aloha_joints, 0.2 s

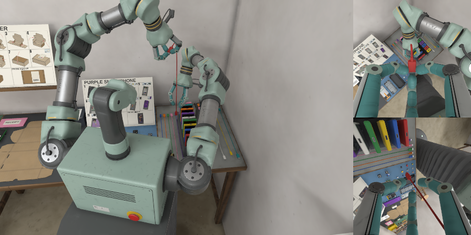R joints 111 8 -125 50 -76 127 7, 527 -81 311, -48 13 -87, -82 29 50, 29, tips 0 -23 146, 19 11 147, -19 11 147. L joints 133 9 -76 80 -115 119 -47, 457 -50 605, 45 -21 -87, 2 -97 25, 13, tips 0 17 133, 14 -8 133, -10 -6 130. Torso joints 422. Base. Camera -360 -235 1002, 74 13 -66, 19 -98 2
[2.324, 0.157, -1.318, 1.393, -2.003, 2.085, -0.828, 0.09, 0.000, 0.017, 0.133, 0.014, -0.008, 0.133, -0.010, -0.006, 0.130, 1.941, 0.131, -2.190, 0.864, -1.321, 2.215, 0.124, 0.20, 0.000, -0.023, 0.146, 0.019, 0.011, 0.147, -0.019, 0.011, 0.147, 0.422, 0.000, 0.000, 0.000]

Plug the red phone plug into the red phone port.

[2.325, 0.157, -1.319, 1.393, -2.003, 2.085, -0.828, 0.00, 0.000, 0.013, 0.131, 0.011, -0.003, 0.130, -0.010, -0.006, 0.130, 1.917, 0.179, -2.134, 1.004, -1.291, 2.066, 0.272, 0.14, 0.000, -0.018, 0.146, 0.015, 0.009, 0.147, -0.015, 0.009, 0.147, 0.422, 0.000, 0.000, 0.000]
